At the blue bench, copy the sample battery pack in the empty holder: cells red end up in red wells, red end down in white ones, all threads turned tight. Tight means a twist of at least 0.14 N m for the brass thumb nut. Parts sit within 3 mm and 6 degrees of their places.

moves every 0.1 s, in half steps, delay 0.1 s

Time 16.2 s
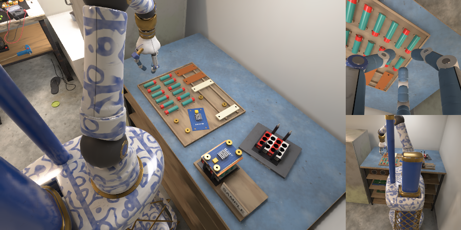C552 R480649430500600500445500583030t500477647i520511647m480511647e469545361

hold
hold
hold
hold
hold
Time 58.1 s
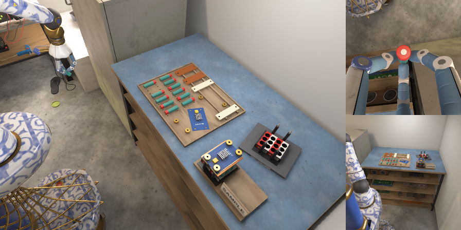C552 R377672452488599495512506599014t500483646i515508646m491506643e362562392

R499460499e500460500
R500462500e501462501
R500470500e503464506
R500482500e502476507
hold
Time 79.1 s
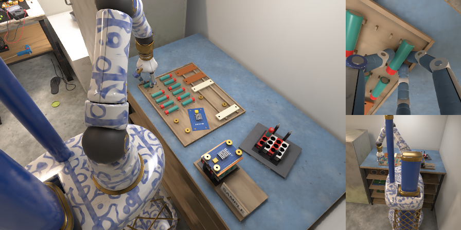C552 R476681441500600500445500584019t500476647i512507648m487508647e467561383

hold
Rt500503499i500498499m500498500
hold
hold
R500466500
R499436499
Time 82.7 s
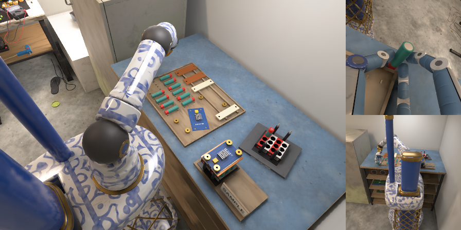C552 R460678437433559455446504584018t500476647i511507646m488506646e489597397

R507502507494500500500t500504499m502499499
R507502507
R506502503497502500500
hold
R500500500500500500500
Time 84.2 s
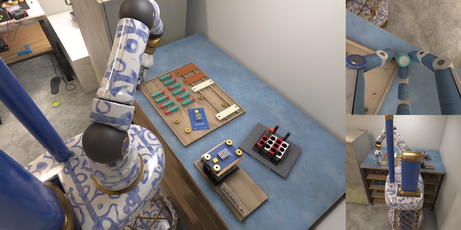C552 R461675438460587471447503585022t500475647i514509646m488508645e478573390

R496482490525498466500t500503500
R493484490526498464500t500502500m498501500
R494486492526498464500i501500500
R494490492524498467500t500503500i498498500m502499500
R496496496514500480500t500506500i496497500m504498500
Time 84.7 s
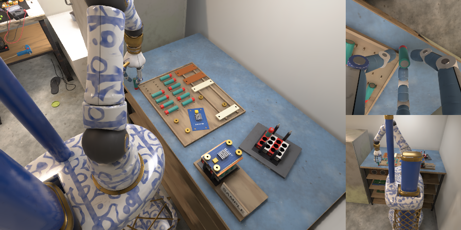C552 R461671436494600496446500584027t500478647i519511646m482510646e464556378

hold
Rt500506500i496498500m504498500
Rt500506500i496498500m504498500
Rt500506500i498499500m502499500
Rt500503498i496498498m504498498
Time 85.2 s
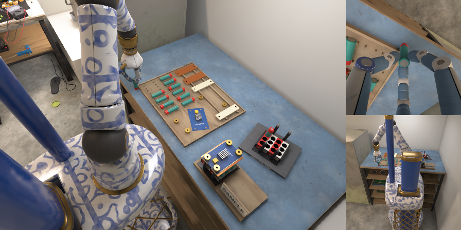C552 R461671436500600500447500585016t500486648i514508647m486508647e459553375

Rt500505496i492495495m508495495
R500498500
R500484500i493496496m507496496
R499472499t500505498i493497497
R497466497
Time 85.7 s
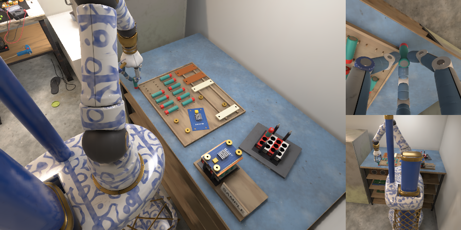C552 R461669436500600500447500585014t500486646i514508646m487508646e459553375

R499468499
R500480500
hold
R500498500
hold
R500494500
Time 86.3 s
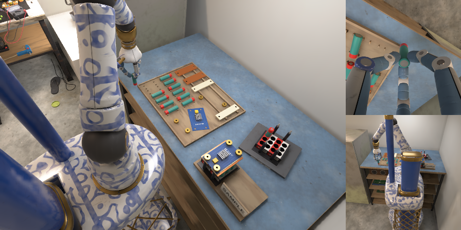C552 R460663435500600500447500585014t500486646i514508646m487508646e459550371

R500468500
R503436497
R515418490500498500500
R532416484500496500500
R559442471499494499500
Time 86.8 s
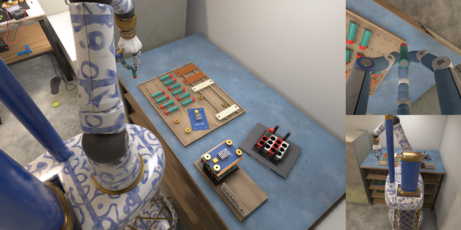C552 R462649434500600501446499584014t500486646i514508646m487508646e460546365

R581474456499490499500
R593492451499488501500
R593498451499488501500
R591500449499490499500
R591500449499490499500
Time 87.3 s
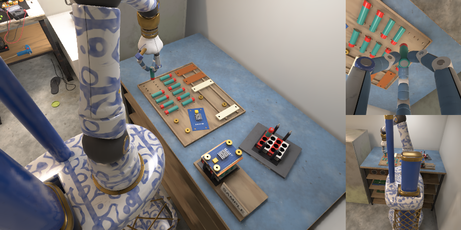C552 R483644423499600501439499579014t500486646i514508646m487508646e467540354

R593500451499488499500e517496483
R594498452499488499500e515498487
R593500451499490499500
R593500451499490499500
R593500451499490499500
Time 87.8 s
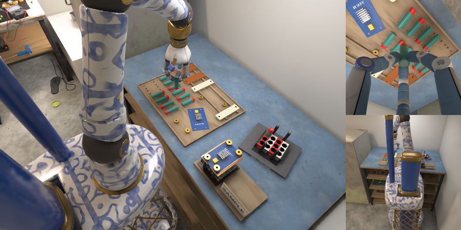C552 R508644409500600500431500572014t500486646i514508646m487508646e472539349

R593500451500490500500
R593500451500488500500
R593498451499488499500
R590500451499490499500
R591500452500490500500
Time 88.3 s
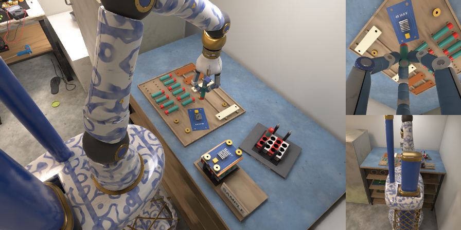C552 R536644394500600499423500563014t500486646i514508646m487508646e481541348

R593500451500490500500
R593500451500490497500
R593498451500488497500i492498496m506496497
R593498451499488499500
R593500451500490500500
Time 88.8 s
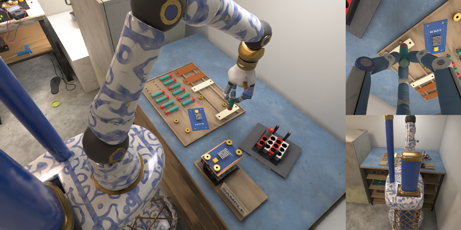C552 R561644380500600499416500555014t500486646i513508646m487508646e494545348

R593502451501490499500
R593500451500490497500e555534498
R593500451500490497500e557540496
R593500451500490497500e562546491
R590504453501490499500i494496497m507497497
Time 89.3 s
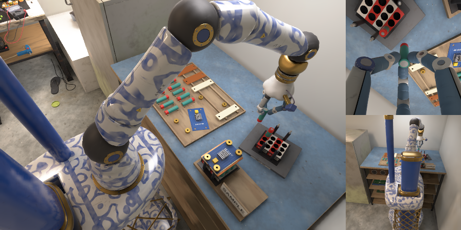C552 R584644367500600499412500547014t500486646i513509646m486507646e510555347

R572524464501492499500
R551546474499494499500
R527554487
R508554497
R499546501
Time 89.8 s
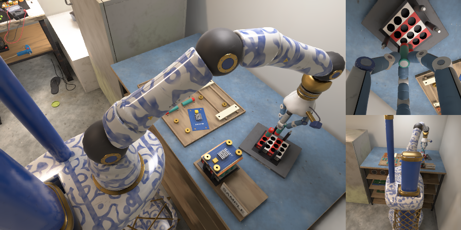C552 R601654358500600498409500541014t500486646i513508646m487508646e524568344

R499534501501500499500
R499518501
hold
hold
hold
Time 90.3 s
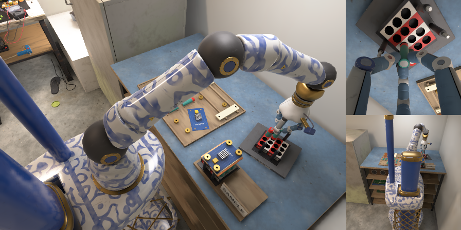C552 R601660358500600499409501541014t500486646i513508646m487508646e525570345

R499502499503500497500
R497504497504500496500
R499506499
R500512500501500499500i493497497m508497496
R500520500
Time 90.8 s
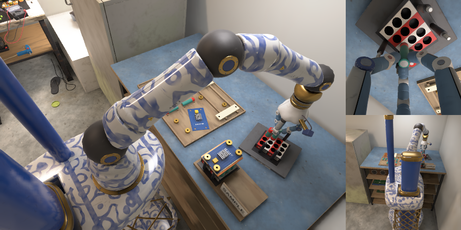C552 R601661358502600501409502541014t500486646i513508646m487508646e525569344

R500522500
R500514500
R500506500
hold
hold
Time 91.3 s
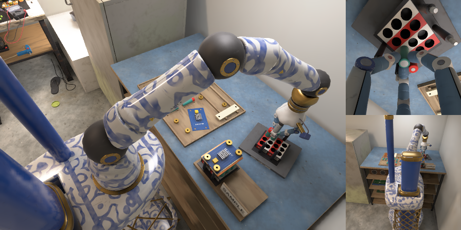C552 R601665358502600501409502541014t500486646i514508646m487508646e526570344

Rt500503499i495498498m505497498
Rt500501499i498499499m502499499
Rt500499500i501500500m499500500
Rt500499500i501501500m499501500
Rt500498500i501501500m498501500
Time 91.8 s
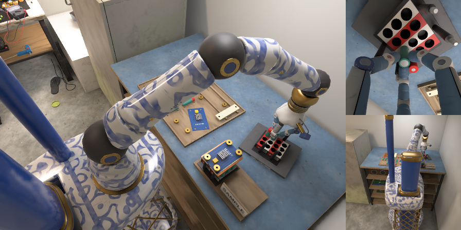C552 R601665358502600501409502541016t500485647i515508646m487508646e526570344

Rt500498500i501502500m497501500
Rt500498500i502501500m497501500
Ri501501500m496501501
Rt500499500i500500499m496501501
hold
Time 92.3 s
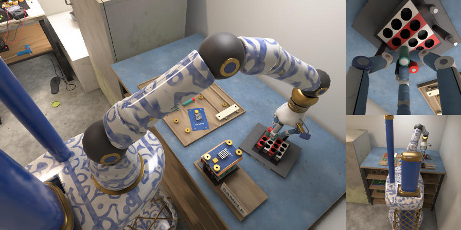C552 R601665358502600501409502541021t500483647i517510647m485510646e526570344

Ri499500500m496501501
Rm496501501
R499494501t500497500i502501501m494502501
R499472501t500495500i503501500m492502501
R493450504m492502501
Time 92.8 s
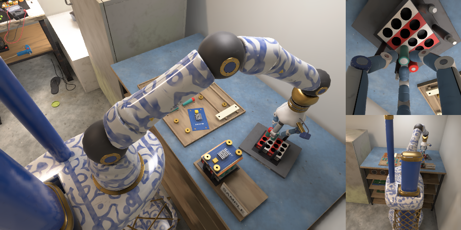C552 R601664358502600501409502541025t500480647i517510646m482512646e525570344

R462456522500506500500i502501500m499500500
R428474539499510501500m502499500
R410488549499512501500m503499500e440448528
R407496552499514501500m502499500e437454528
R407498552500514503500e440462522
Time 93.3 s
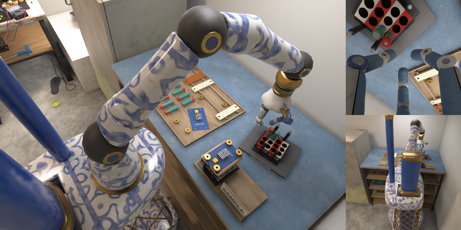C552 R585656367503600501412502548030t500477647i519511646m479512647e514559347

R407498552500514503500
R407498552499512501500
R406500554499512501500
R407500552500514503500
R406500551500514503500
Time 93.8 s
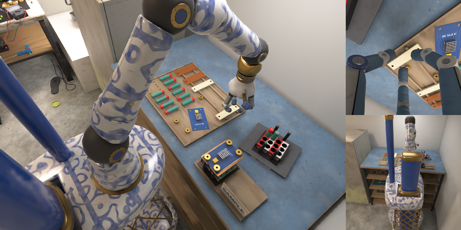C552 R560656382502600500419502559030t500477647i519511646m480511647e498549352

R409498551500512503500
R407498552500512503500
R407500552499514501500
R407500552499514501500
R407500552501512501500
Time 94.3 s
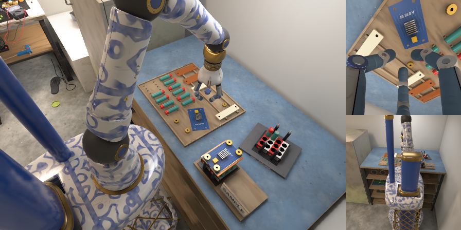C552 R537656395502600500426501568030t500477647i519511646m480511647e485544354

R407500552501512501500e458494515
R409498551500514503500
R407498552500514503500
R409500551500512500500
R409502551500512500500
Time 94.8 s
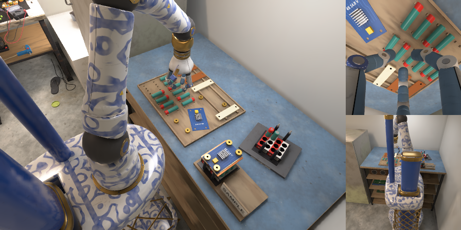C552 R512656410501600500436500577030t500477647i519511646m480511647e474543357

R410508552500514503500
R414518551500514503500
R435542538501510501500
R458564523
R479572510501502501500
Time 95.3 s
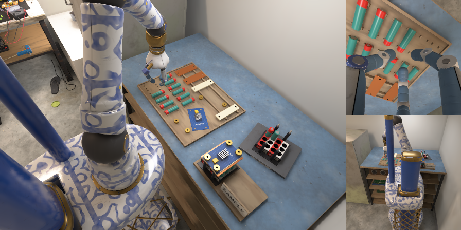C552 R488663424500600500445500584030t500477647i519511646m480511647e466546365

R493568504
R500542500
hold
hold
hold
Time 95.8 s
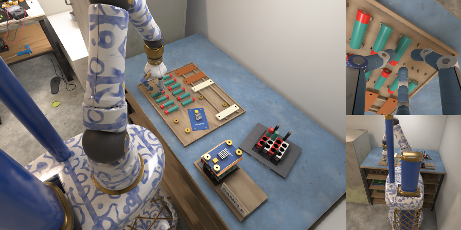C552 R486674425500600500446500584030t500477647i519511646m480511647e467551373

R503516500e496508510
R503530500
R500532500500498500500
R501528499
R500516497
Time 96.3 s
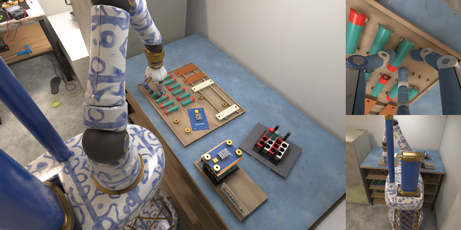C552 R486680425500600500445500584030t500477647i519511646m480511647e467554376

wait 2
Rt500503500i499499500m502499500
Rt500505500i497498500m504498500
Rt500501500m504498500
Rt500500499i497498500m505498500
Ri496497500m505497500
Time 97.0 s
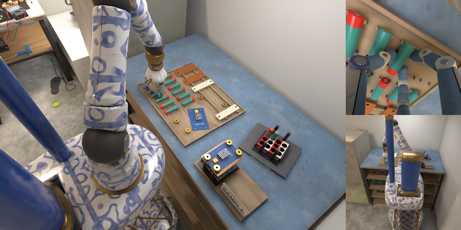C552 R486681425500600500445500584025t500478647i517510646m483510647e468555377

Rm500500499
Ri496497500
Rt500501500i496497500
Ri495497500
Ri498498499
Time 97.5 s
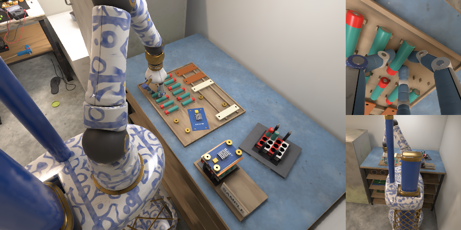C552 R486681425500600500445500584022t500477647i513508647m485509646e468555377

R501502501t500504499i497498498m502498500
Ri498498498
hold
Ri499497499
hold
R500494500
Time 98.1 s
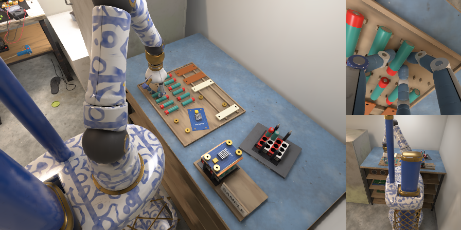C552 R486681425500600500445500584020t500477647i511508647m486509646e468555377

R500466500
R497438500499500501500
R487438502496500507500
R479456507490500513500
R473474510485500521500
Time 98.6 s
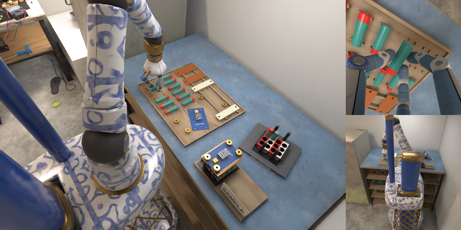C552 R484670425497600498445499584020t500477647i511508647m486509646e467550371

R469488512481500529500
R465496513479500533500
R462500516478502534500
R459502516479502533500
R459502516479500533500
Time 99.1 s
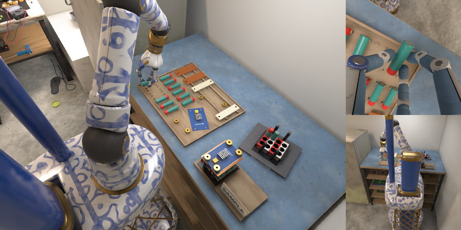C552 R475667428473595483446500584020t500477647i511508647m486509646e473557378

R461502515479500533500
R461502515479500533500
R459504513479502533500
R462506513479502533500e519566538
R468512510479500533500e518572537
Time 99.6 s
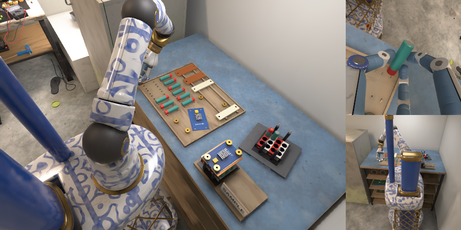C552 R462667432445575464446500584020t500477647i511508647m486509646e480572389

R472520509482500530500
R479534507489502520500
R485544504
R490530502
hold
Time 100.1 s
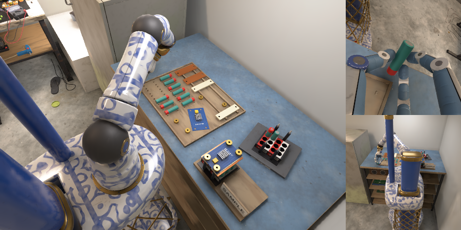C552 R456675434432560457446500584020t500477647i511508647m486509646e483589397

hold
hold
R506510503
R509520506
R510514507499500501500
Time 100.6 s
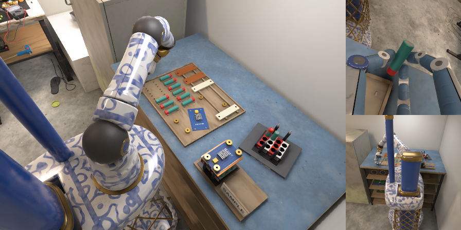C552 R456676434432560457446500584020t500477647i511508647m486509646e483590397

R510504507
R510498507499500499500
R510498507496500499500
R510500507496500499500
R510500507496500499500
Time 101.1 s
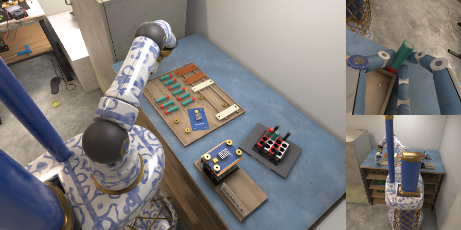C552 R458678436432559456446501584020t500477647i511508647m486509646e484595398

R510500507496500499500
R511502508494500500500
R510502507494500500500
R507502507496500499500
hold
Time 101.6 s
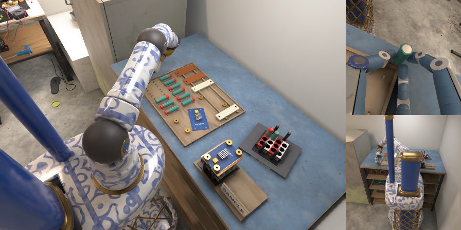C552 R462678438433557453446506584019t500478647i512507647m486508646e485601400

hold
hold
R499498499511500486500t500502499i499499499
R497494497522498471500t500499500i500499500
R497486494525498466500i501500500m499501500
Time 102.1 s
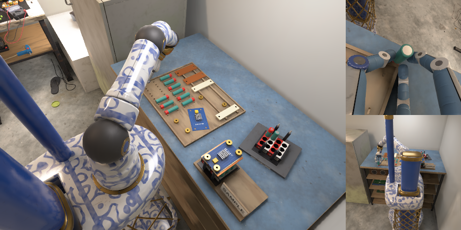C552 R462678439435561454447506584019t500478647i512508647m486508646e484598399

R497484494525498466500t500498500i502501500m498501500
R496482493525498466500t500498500i503501500m497502500
R494480492525498466500i502501500
R496480490526498464500t500501500i505503500m497502500e441418457
R494482492526498464500t500503500
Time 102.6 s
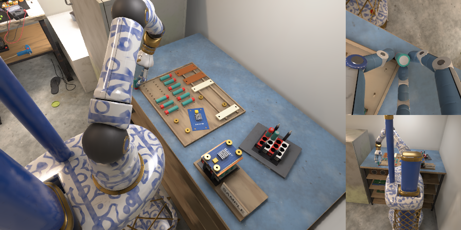C552 R461675438460587471447504585024t500475647i514509647m484509646e473573391

R494482492525498466500
R494484492525498466500
R494488492525498466500i501500500
R493492493524498467500t500504500i498498500m501499501
R496496496515498479500t500506500i496497500m503498501
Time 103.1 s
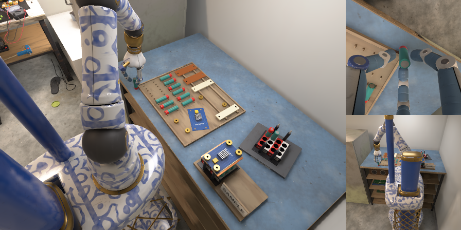C552 R461671436493600496446500584027t500478647i518511647m482511646e458556379

Rt500506500i496497500m504498500
Rt500506500i495497500m505497500
Rt500506500i495497500m505497500
Rt500506500i499500500m501500500
Rt500503498i496498497m505498497
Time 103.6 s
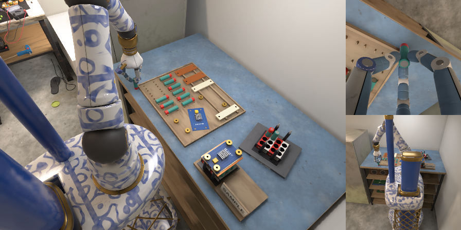C552 R461671436500600501446499584016t500486647i514508647m485508648e454553375

Rt500505496i491495495m509495495
R500498500
R500484500
R499472499i492496496m507496496
R499466499
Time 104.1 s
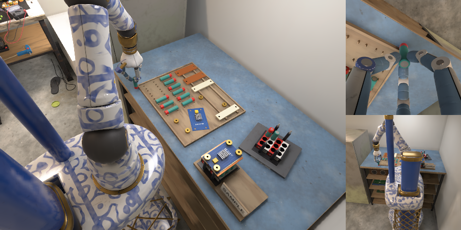C552 R461669436500600500446499584014t500487646i514507647m486508647e454553375

R499468499
R499480499
hold
R500498500
hold
R500494500
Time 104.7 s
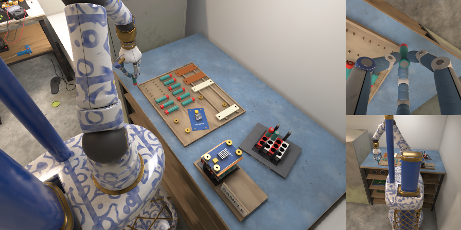C552 R460663435500600500446500584014t500487646i514507647m486508646e454550371

R500466500
R504432499500502500500
R520414488500504500500
R538416478500508500500
R565446462499514499500
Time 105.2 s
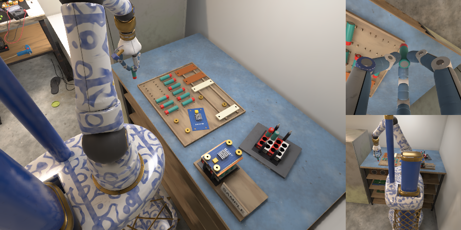C552 R461653435500600501447499585014t500487646i514507647m486508646e455546365

R586478449497520500500i492497496e519480463
R595494445499522501500e521484467
R597498443500522500500
R597500443500522500500
R595500445500522500500
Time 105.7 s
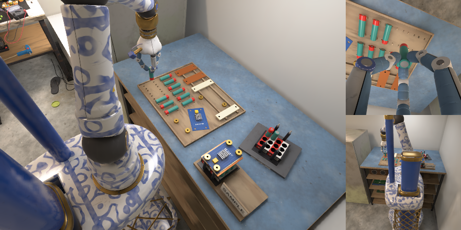C552 R481644423499600501461499592014t500487646i513507646m486508646e461540354

R595500445499522499500
R595500442499522499500
R594500443497520500500
R595500445500520500500
R597500443500522500500
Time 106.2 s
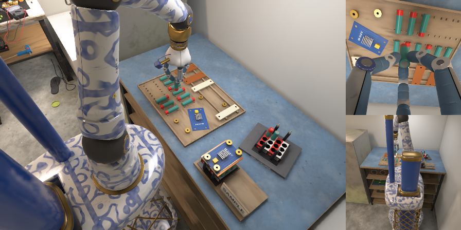C552 R507644407499600501481499598014t500487646i513507646m486508646e468539349

R595500445499522499500
R595500445499522499500e527510512
R595500445500522500500
R594500443500522500500
R595500445500522497500
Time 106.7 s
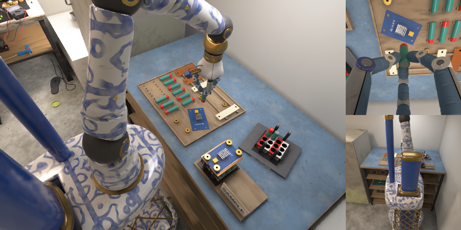C552 R534644391499600501501499600014t500487646i513507646m486508646e477541351

R594500446500520497500
R595500445500520500500
R597500443500522500500
R597500443501522499500
R595498445501522499500i491498496
